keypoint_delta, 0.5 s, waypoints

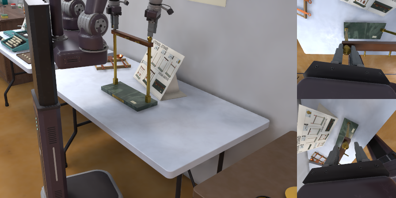R 31 424 1728, -8 99 12, -29 9 -95, 48. L -189 461 1994, 0 100 0, 50 0 -87, 24. Base. Camera 1622, 1 42 91, 100 -3 0

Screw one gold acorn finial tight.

R487509516477504486550499483 L500501500487501521512501479 B500500500
